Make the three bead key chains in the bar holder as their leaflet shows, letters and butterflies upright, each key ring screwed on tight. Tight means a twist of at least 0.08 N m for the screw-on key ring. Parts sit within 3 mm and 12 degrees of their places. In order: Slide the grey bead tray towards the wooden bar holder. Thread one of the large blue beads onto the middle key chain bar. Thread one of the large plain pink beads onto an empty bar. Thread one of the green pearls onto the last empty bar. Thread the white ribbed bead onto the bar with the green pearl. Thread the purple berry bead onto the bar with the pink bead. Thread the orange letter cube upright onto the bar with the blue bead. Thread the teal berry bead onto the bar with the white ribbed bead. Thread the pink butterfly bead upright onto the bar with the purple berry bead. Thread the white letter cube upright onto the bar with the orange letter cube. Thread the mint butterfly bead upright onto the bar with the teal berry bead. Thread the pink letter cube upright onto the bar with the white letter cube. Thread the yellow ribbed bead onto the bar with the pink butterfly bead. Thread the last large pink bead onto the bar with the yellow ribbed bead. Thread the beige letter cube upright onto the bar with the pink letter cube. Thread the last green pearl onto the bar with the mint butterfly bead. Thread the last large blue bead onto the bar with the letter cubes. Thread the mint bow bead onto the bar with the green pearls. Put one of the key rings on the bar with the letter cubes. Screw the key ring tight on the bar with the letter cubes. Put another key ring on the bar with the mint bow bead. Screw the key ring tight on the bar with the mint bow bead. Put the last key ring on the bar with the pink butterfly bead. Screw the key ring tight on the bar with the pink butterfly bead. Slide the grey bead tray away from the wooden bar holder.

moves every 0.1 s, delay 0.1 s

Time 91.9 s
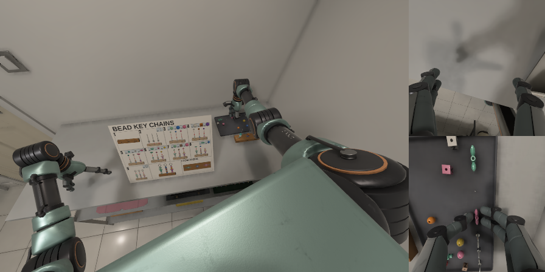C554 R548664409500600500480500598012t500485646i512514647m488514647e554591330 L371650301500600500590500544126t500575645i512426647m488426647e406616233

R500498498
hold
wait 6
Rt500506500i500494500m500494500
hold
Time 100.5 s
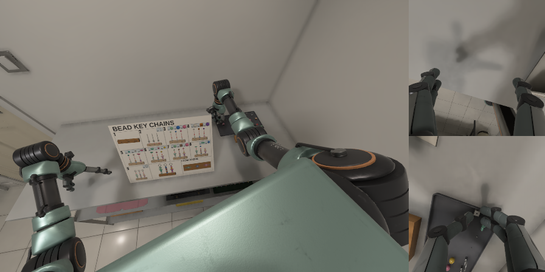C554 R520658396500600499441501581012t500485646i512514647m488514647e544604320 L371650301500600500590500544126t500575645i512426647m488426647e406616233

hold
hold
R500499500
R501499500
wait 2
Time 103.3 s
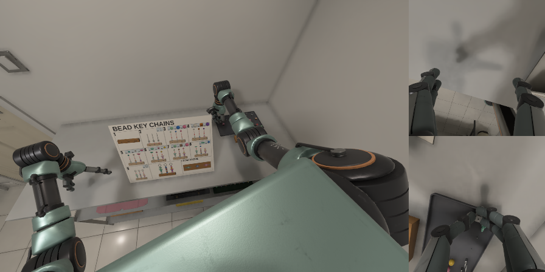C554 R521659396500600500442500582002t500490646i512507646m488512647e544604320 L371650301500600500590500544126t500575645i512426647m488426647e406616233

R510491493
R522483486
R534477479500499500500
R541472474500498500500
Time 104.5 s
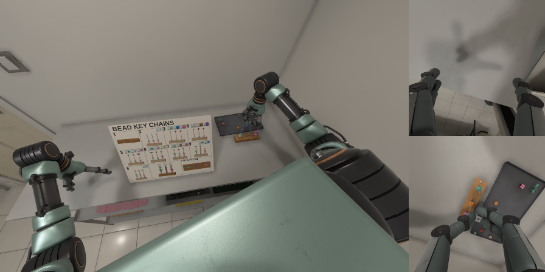C554 R561635371501600501438500578002t500490646i512506646m488512647e599596305 L371650301500600500590500544126t500575645i512426647m488426647e406616234

R503507497t500503499m500494498
hold
hold
R501499498
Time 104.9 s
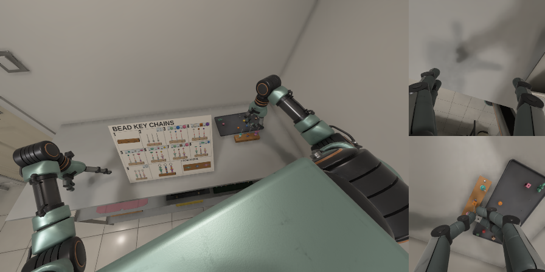C554 R563637370500600500438500578002t500490646i512506646m488512647e603593302 L371650301500600500590500544126t500575645i512426647m488426647e406616233

hold
R500501494
R499503491
R500504493
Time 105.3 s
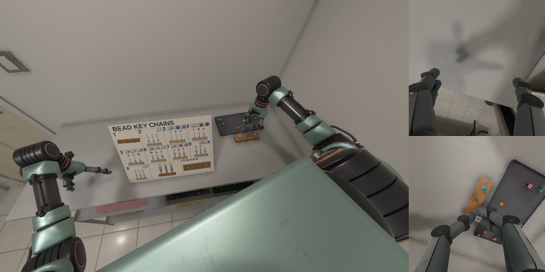C554 R563638368500600500438500578002t500490646i512506646m488512647e604593302 L371650301500600500590500544126t500575645i512426647m488426647e406616233

R500504496
R500502498
hold
hold
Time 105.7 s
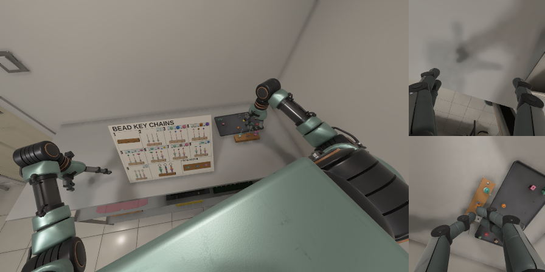C554 R563640367500600500438500578002t500490646i512506646m488512647e605593301 L371650301500600500590500544126t500575645i512426647m488426647e406616234

R500499499
R500500499
R500507499
R500514499
R500520498
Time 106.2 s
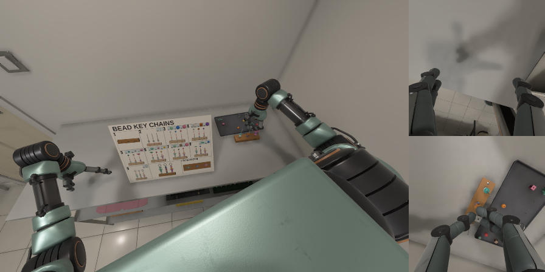C554 R562641367500600500438500578002t500490646i512506646m488512647e604594301 L371650301500600500590500544126t500575645i512426647m488426647e406616234

R500522498
R500520499
R500513499
R500506499
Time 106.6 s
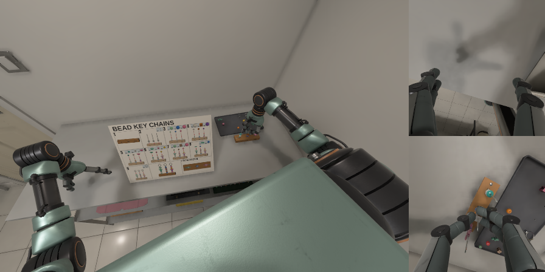C554 R562651367500600500438500578002t500490646i512506646m488512647e601599298 L371650301500600500590500544126t500575645i512426647m488426647e406616234

hold
hold
Rt500503499m500495498
Rt500501500m500498500
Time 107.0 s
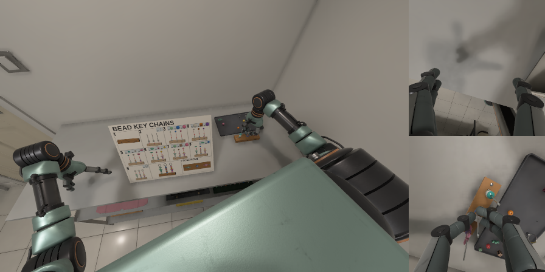C554 R562652367500600500438500578002t500490646i512506646m488512647e601600298 L371650301500600500590500544126t500575645i512426647m488426647e406616234

Rt500499500i500501500m500501500
Rt500498500i500503500m500502500
Rt500496500i500504500m500504500
Rt500496500i500505500m500504500
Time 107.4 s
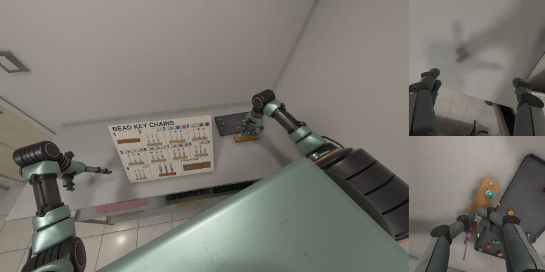C554 R562652367500600500438500578005t500488646i512507646m488513648e601600298 L371650301500600500590500544126t500575645i512426647m488426647e406616234

Ri500504500
Rt500498499i500504500m500499499
Rt500500499i500503501
hold
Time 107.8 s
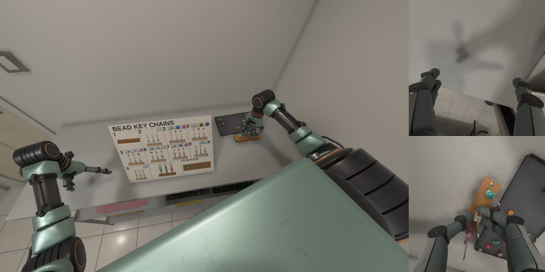C554 R562652367500600500438500578013t500484646i512513646m488516647e601600298 L371650301500600500590500544126t500575645i512426647m488426647e406616234

hold
R500486499m500499500
R500472499
R500463500
R497463502
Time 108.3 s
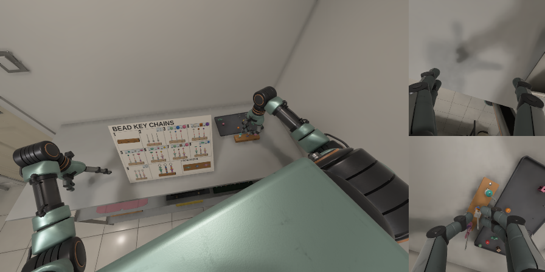C554 R562647367500600500438500578013t500485646i512514647m488515647e603597299 L371650301500600500590500544126t500575645i512426647m488426647e406616233

R489475510500503500500
R479489520500506500500
R469502529500510500500
R462509536500514500500
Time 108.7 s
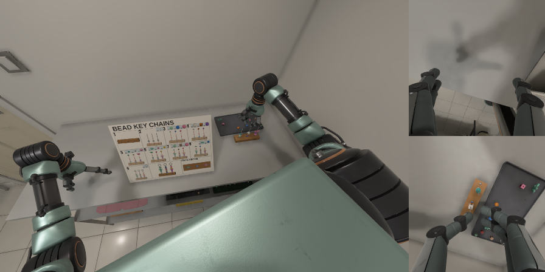C554 R558636373500600500441500581012t500485645i512514647m488514647e595599306 L371650301500600500590500544126t500575645i512426647m488426647e406616234

R460514537500515500500
R460516536500516499500
R462519536501516499500
R463522535501515500500
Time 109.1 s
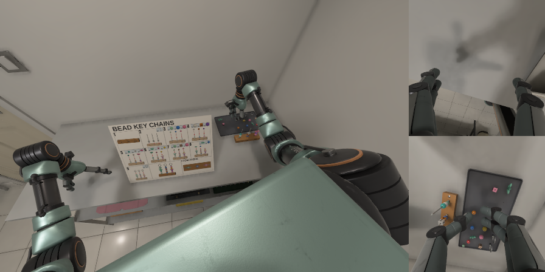C554 R542642388500600499460501592012t500485645i512514647m488514647e567606316 L371650301500600500590500544126t500575645i512426647m488426647e406616233

R468524531501513500500
R475524524502509499500
R484524515502505499500
R493521507
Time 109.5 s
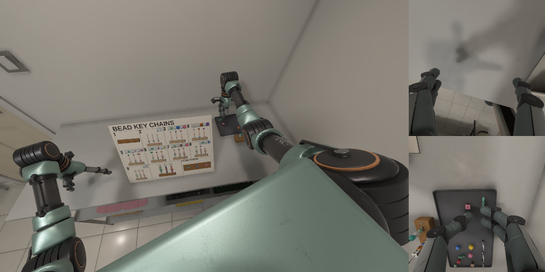C554 R528652402500600499478501598012t500485645i512514647m488514647e547598325 L371650301500600500590500544126t500575645i512426647m488426647e406616233

R499512502
hold
hold
hold
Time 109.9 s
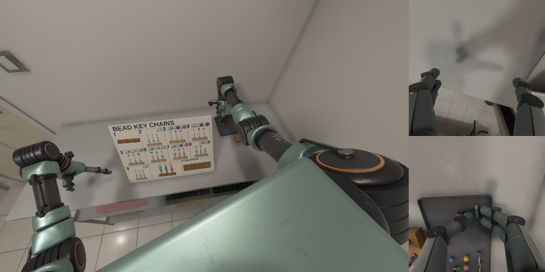C554 R525658404500600500479500598012t500485645i512514647m488514647e544596327 L371650301500600500590500544126t500575645i512426647m488426647e406616233

R501506499
R501513499
R501514498
R501510498
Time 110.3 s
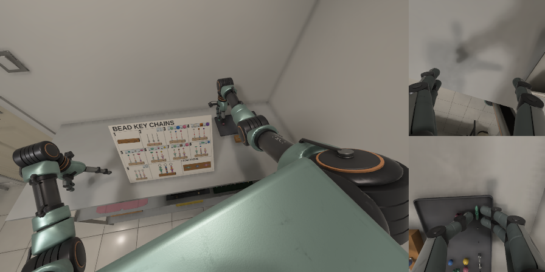C554 R526661404500600500480500598012t500485645i512514647m488514647e544596327 L371650301500600500590500544126t500575645i512426647m488426647e406616233

R500505498
R500500499
hold
hold
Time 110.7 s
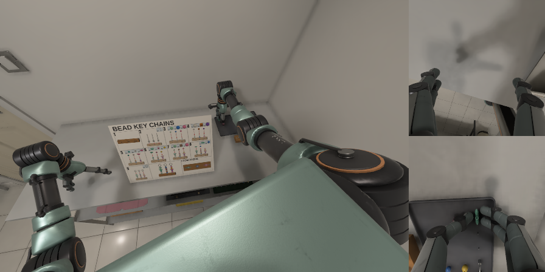C554 R526664404500600500480500598012t500485645i512514647m488514647e543596327 L371650301500600500590500544126t500575645i512426647m488426647e406616233

Rt500504500i500496500m500495500
Rt500505500i500495500
Rt500505500i500495500m500494500
Rt500505500i500495500m500494500
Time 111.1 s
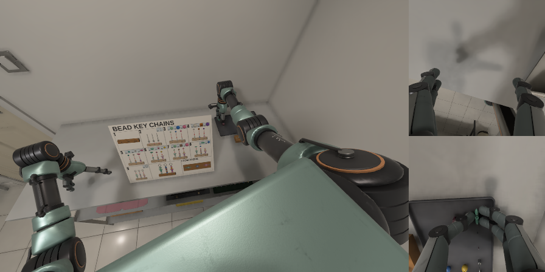C554 R526664404500600500480500598005t500488646i512511647m488511647e543596327 L371650301500600500590500544126t500575645i512426647m488426647e406616233

Rt500501500i500497500m500497500
Rt500504498i500497498m500497498
R500498498t500505497i500497498
R500493498t500507497i500496498m500496498
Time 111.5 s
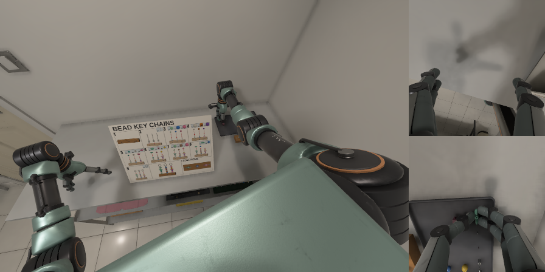C554 R526664404500600500480500598003t500489646i512509647m488509647e543596327 L371650301500600500590500544126t500575645i512426647m488426647e406616233

R500487499
R501484499i500495499
R501485499
R500490499
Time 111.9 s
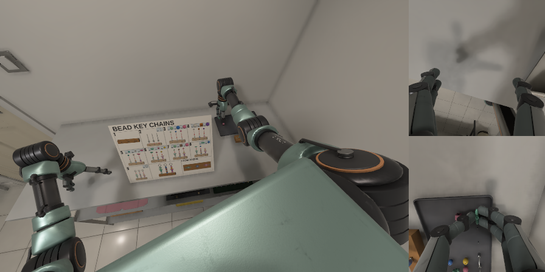C554 R526659404500600500479500598002t500490645i512509647m488509647e544596326 L371650301500600500590500544126t500575645i512426647m488426647e406616233

hold
hold
hold
R509491488
R518483477500501500500
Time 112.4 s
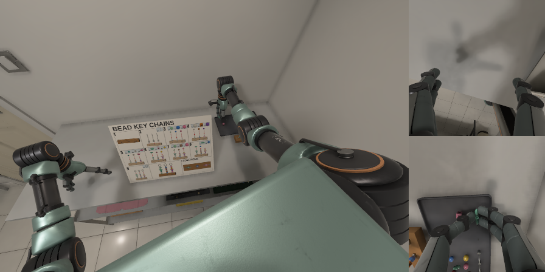C554 R526658404500600500480500598002t500490645i512509647m488509647e544596326 L371650301500600500590500544126t500575645i512426647m488426647e406616233

R526479469500502500500
R529475465
R531473462499502500500
R533471458499502500500
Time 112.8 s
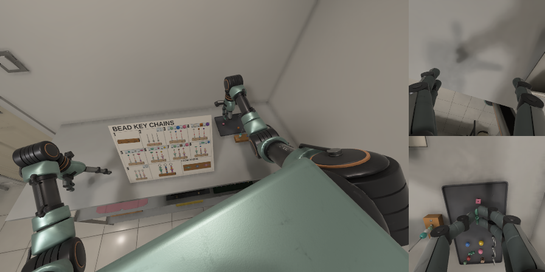C554 R535649393500600501481499598002t500490645i512509647m488509647e558607317 L371650301500600500590500544126t500575645i512426647m488426647e406616233

R534473458499502501500
R533476460499502501500
R525485468
R516496479
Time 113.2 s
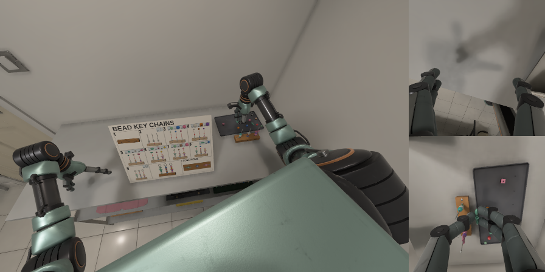C554 R549638375500600501484499599002t500490645i512509647m488509647e584606308 L371650301500600500590500544126t500575645i512426647m488426647e406616233

R508501489
hold
hold
hold
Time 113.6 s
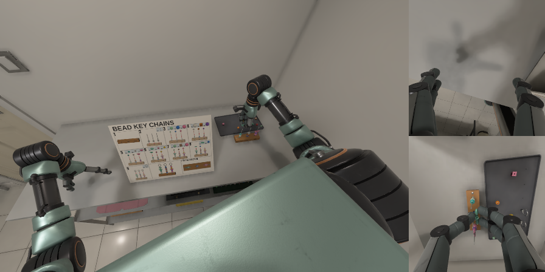C554 R553637370500600500484500599002t500490645i512509647m488509647e593602305 L371650301500600500590500544126t500575645i512426647m488426647e406616234

R501499498
hold
R500500497
R497502492
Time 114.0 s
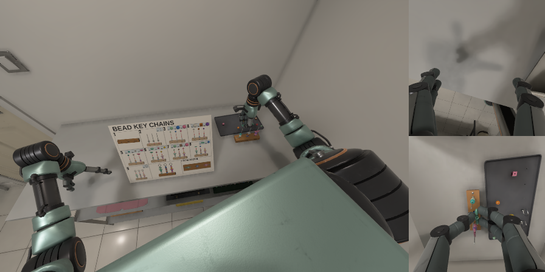C554 R553637370500600500485500599002t500490645i512509647m488509647e593602305 L371650301500600500590500544126t500575645i512426647m488426647e406616234

R495503488
R497504491
R499504496
hold
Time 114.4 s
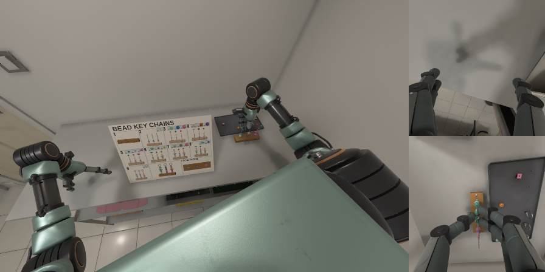C554 R552639366500600500484500599002t500490645i512509647m488509647e594603302 L371650301500600500590500544126t500575645i512426647m488426647e406616234

hold
hold
R501498499
R502494500
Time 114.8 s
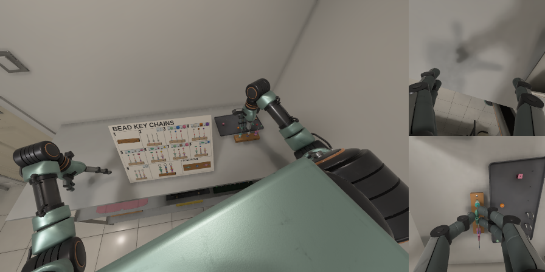C554 R552639367500600500484500599002t500490645i512509647m488509647e594603302 L371650301500600500590500544126t500575645i512426647m488426647e406616234

R504493505
R505494510
R504497507
Rt500505499i500495498
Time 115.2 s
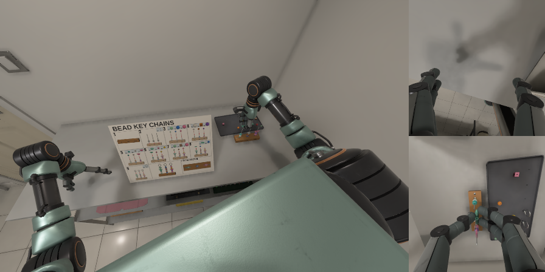C554 R553637369499600500485500599002t500490645i512509647m488509647e593602304 L371650301500600500590500544126t500575645i512426647m488426647e406616234

hold
hold
hold
hold
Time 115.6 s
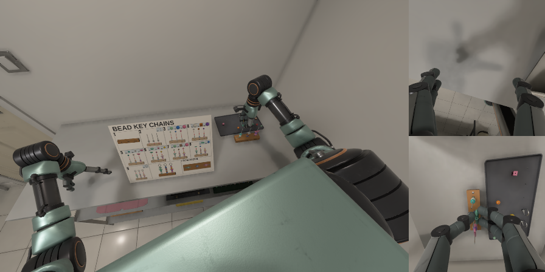C554 R553637370500600500485500599002t500490646i512509647m488509647e593602304 L371650301500600500590500544126t500575645i512426647m488426647e406616233

R497501493
R495503487
R497504489
R499504495
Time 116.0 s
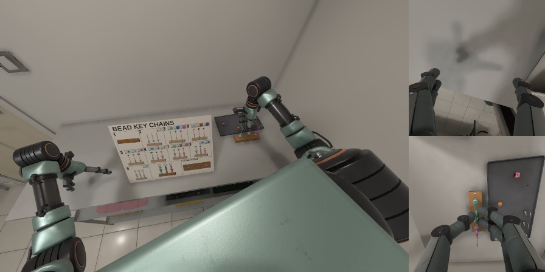C554 R552638367500600500484500599002t500490646i512509647m488509647e594602303 L371650301500600500590500544126t500575645i512426647m488426647e406616233

hold
hold
hold
R501497499
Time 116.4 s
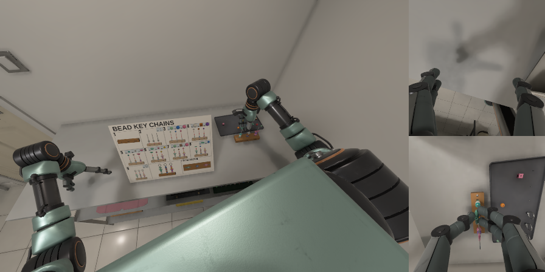C554 R552639366500600500484500599002t500490646i512509647m488509647e594603302 L371650301500600500590500544126t500575645i512426647m488426647e406616234

R501494500
R502493505
R504494509
R503496507
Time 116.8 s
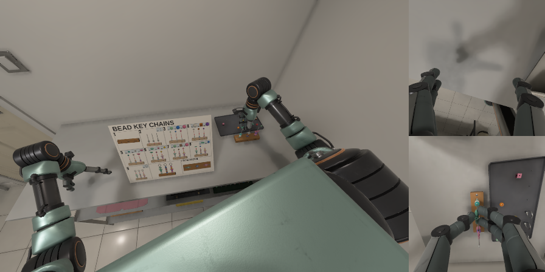C554 R552638367500600500484500599002t500490646i512509647m488509647e594602303 L371650301500600500590500544126t500575645i512426647m488426647e406616234

hold
R500499499
hold
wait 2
R499493501
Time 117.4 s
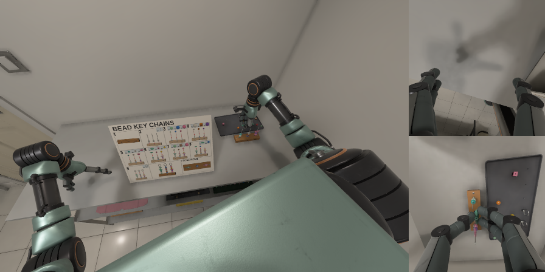C554 R553637369500600500485500599002t500490646i512509647m488509647e593602304 L371650301500600500590500544126t500575645i512426647m488426647e406616234

R498489506
R494495516
R489506526500499500500
R485517533500498500500
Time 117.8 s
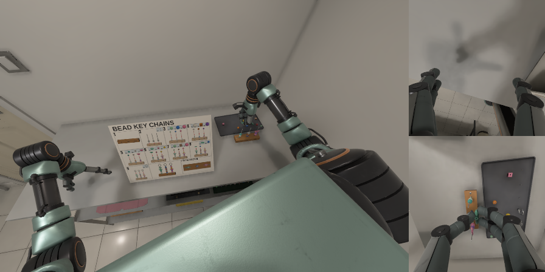C554 R552635373499600500484500599002t500490646i512509647m488509647e588603308 L371650301500600500590500544126t500575645i512426647m488426647e406616234

R483526538501498499500
R484532536501498499500
R486534532501498499500
R489535525501498499500
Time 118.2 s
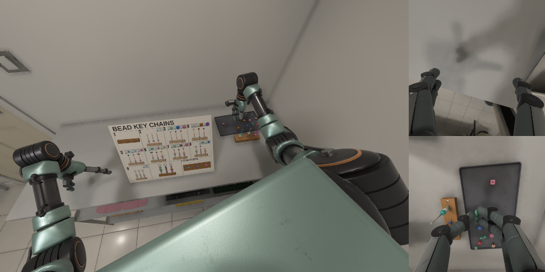C554 R545646388500600499482501598002t500490646i512509647m488509647e569606315 L371650301500600500590500544126t500575645i512426647m488426647e406616233

R493532516
R497528508
R500520502502500500500
R501512499
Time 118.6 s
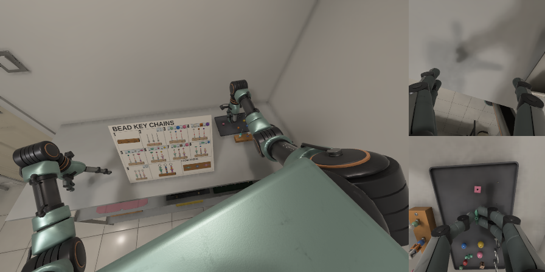C554 R542660397500600499480501598002t500490646i512509647m488509647e559604319 L371650301500600500590500544126t500575645i512426647m488426647e406616233

Rt500506497m500497499
hold
hold
R501499500
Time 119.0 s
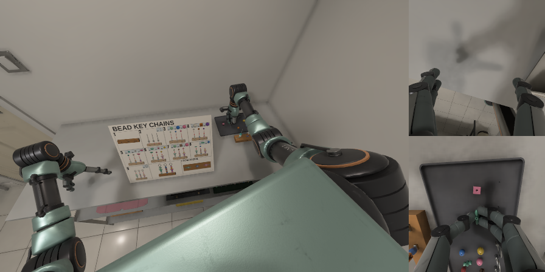C554 R542663397500600500480500598002t500490646i512509647m488509647e559605319 L371650301500600500590500544126t500575645i512426647m488426647e406616233

R501500500
hold
R500500499
R500501499
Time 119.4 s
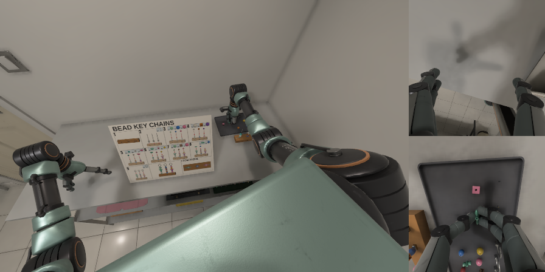C554 R542664397500600500480500598002t500490646i512509647m488510647e559605319 L371650301500600500590500544126t500575645i512426647m488426647e406616233

hold
R500501498
hold
R500499499
hold
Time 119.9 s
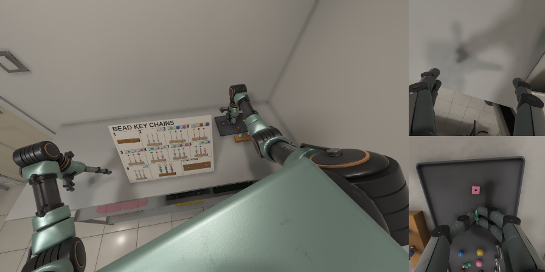C554 R542664397500600500480500598002t500490646i512509647m488510647e558605319 L371650301500600500590500544126t500575645i512426647m488426647e406616233

hold
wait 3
Rt500504498i500496498
R500499498t500501500i500499500m500499500
Rt500499500i500501500m500501500
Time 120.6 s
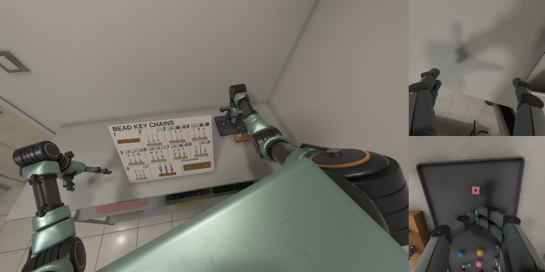C554 R542664397500600500480500598002t500490646i512509647m488510647e558605319 L371650301500600500590500544126t500575645i512426647m488426647e406616233

Rt500498500i500502500m500502500
R501499499t500497500i500504500m500504500
Rt500496500i500504500m500505500
Rt500496500i500504500
